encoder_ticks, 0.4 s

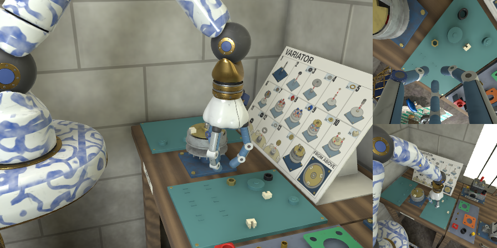R joints -12 33 -33 113 26 43 43, 466 -104 898, -2 1 -100, 20 -98 -1, 29, tips 0 -22 147, 19 11 146, -19 12 146. Torso joints 544. Base. Camera 205 -702 1265, 26 88 -40, 96 -29 0
1913,2423,1678,3332,2339,2533,2532,29,0,-22,147,19,11,146,-19,12,146,544,0,0,2048

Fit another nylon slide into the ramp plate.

2141,2493,1792,3231,2296,2516,2114,29,0,-22,147,18,12,146,-19,12,146,544,0,0,2048
